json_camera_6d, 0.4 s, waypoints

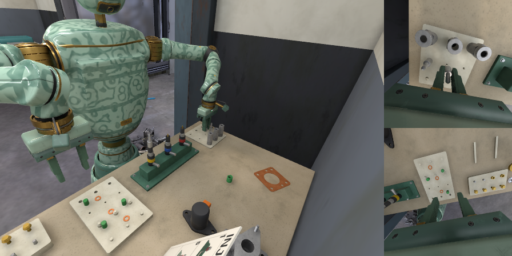R -285 100 448, -6 85 52, -63 38 -68, 45. L 71 -1 949, -6 85 52, -63 38 -68, 16. Base. Camera 543, 6 -85 -52
{"right": {"position": [-0.285, 0.100, 0.448], "rotation": [0.778, 0.367, -0.510, -0.626, 0.378, -0.682], "gripper": 0.045}, "left": {"position": [0.071, -0.001, 0.949], "rotation": [0.777, 0.367, -0.511, -0.627, 0.378, -0.682], "gripper": 0.016}, "base": [0.000, 0.000, 0.000]}

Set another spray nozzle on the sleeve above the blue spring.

{"right": {"position": [-0.286, 0.101, 0.449], "rotation": [0.774, 0.368, -0.515, -0.630, 0.376, -0.679], "gripper": 0.045}, "left": {"position": [0.037, -0.039, 0.867], "rotation": [0.775, 0.368, -0.514, -0.629, 0.377, -0.680], "gripper": 0.000}, "base": [0.000, 0.000, 0.000]}
